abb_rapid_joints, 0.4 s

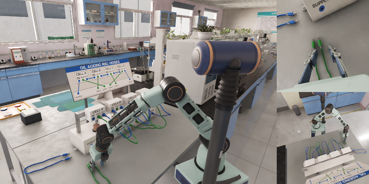R joints -72 36 -4 96 -29 39 79, 324 509 27, 40 8 -92, 19 -98 0, 46. Torso joints 272. Base. Camera -441 663 727, 83 -43 -34, -45 -89 2
MoveAbsJ [-72.4,35.5,-4.2,96.2,-28.7,39.0,79.2], vmax, fine, tool0;
g_MoveTo 45.6;
Set_torso [271.7];
Set_base [0.0,0.0,0.0];

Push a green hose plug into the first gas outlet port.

MoveAbsJ [-72.3,37.8,-3.6,92.1,-28.0,41.0,78.3], vmax, fine, tool0;
g_MoveTo 29.6;
Set_base [0.1,0.0,0.0];
